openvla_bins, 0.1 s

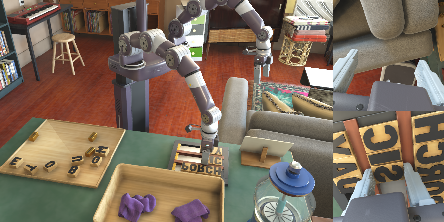R 172 205 1279, -3 84 54, -19 53 -83, 49. L 489 -173 1482, 9 89 45, -64 40 -66, 94. Base. Camera 895, 3 -84 -54

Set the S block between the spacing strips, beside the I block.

128 129 128 127 128 128 108 128 128 128 128 128 128 255 128 128 128
